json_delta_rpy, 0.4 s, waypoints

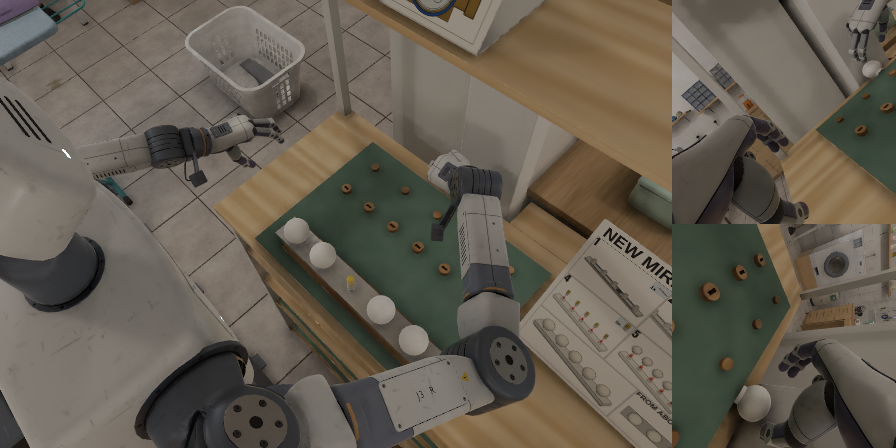R 670 -7 103, 51 -4 -86, 0 100 -5, 66, tips 15 7 125, 24 87 125, 7 87 125, -10 40 66, -21 39 60. L 438 353 136, 45 -10 -88, -86 20 -47, 71, tips 15 -4 124, 23 -90 125, 6 -90 125, -10 -40 66, -21 -39 60. Base. Camera 135 -373 1022, 27 45 -85, 74 -67 -12

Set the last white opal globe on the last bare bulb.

{"right": {"position": {"x": 38.9, "y": 1.6, "z": -67.4}, "rotation": {"roll": -0.5, "pitch": -0.9, "yaw": 5.1}, "grip": 0.69, "thumb": {"thumb_x": 0.1, "thumb_y": -0.2, "thumb_z": 0.0}, "index": {"index_x": 0.0, "index_y": 0.1, "index_z": 0.0}, "middle": {"middle_x": 0.0, "middle_y": 0.1, "middle_z": 0.0}, "ring": {"ring_x": -0.1, "ring_y": 0.1, "ring_z": 0.2}, "little": {"little_x": 0.2, "little_y": 0.0, "little_z": 0.1}}, "left": {"position": {"x": -0.3, "y": 0.1, "z": 0.2}, "rotation": {"roll": -0.1, "pitch": 0.0, "yaw": 0.0}, "thumb": {"thumb_x": -0.1, "thumb_y": 0.8, "thumb_z": 0.3}, "ring": {"ring_x": 0.0, "ring_y": 0.0, "ring_z": -0.1}, "little": {"little_x": 0.2, "little_y": 0.1, "little_z": 0.1}}, "base": {"forward": 0.0, "left": 0.1, "turn_left": 0.0}}
